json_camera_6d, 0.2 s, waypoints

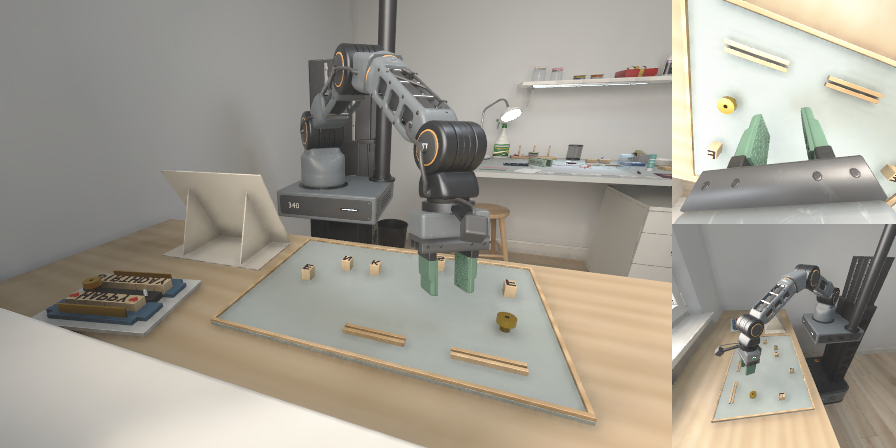R 158 83 455, 4 99 15, -99 5 -12, 41. Base. Camera 312, -1 -94 -33
{"arm": {"position": [0.158, 0.083, 0.455], "rotation": [0.123, 0.141, -0.982, -0.992, 0.054, -0.116], "gripper": 0.041}, "base": [0.000, 0.000, 0.000]}

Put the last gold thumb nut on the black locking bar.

{"arm": {"position": [0.208, 0.086, 0.447], "rotation": [0.281, 0.115, -0.953, -0.957, 0.106, -0.270], "gripper": 0.041}, "base": [0.000, 0.000, 0.000]}
